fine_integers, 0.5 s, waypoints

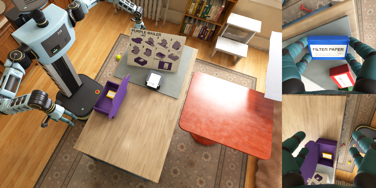R 477 -349 1124, 25 6 -97, -93 -25 -26, 86, tips 19 -51 131, 19 51 131, -19 51 131, -19 -51 131. L 319 625 816, 9 -1 -100, 16 99 0, 69, tips 19 41 131, 19 -44 131, -19 -44 131, -19 42 131. Base. Camera 938 -406 2094, -20 38 -90, 84 55 5
47707,-34908,112366,-23260,17783,-2446,8569,1862,-5092,13086,1857,5097,13104,-1857,5092,13102,-1857,-5129,13108,31900,62540,81597,2438,30399,-72,6888,1876,4120,13052,1857,-4389,13079,-1857,-4362,13086,-1857,4156,13093,0,0,0

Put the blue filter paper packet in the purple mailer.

47688,-34900,112389,-23254,17780,-2453,8581,1861,-5154,13054,1857,5146,13054,-1857,5125,13098,-1857,-5145,13088,27806,58301,89555,5203,30524,-2067,5437,1874,2406,12866,1857,-1511,12683,-1857,-1637,12693,-1857,1562,12688,0,-4,-1
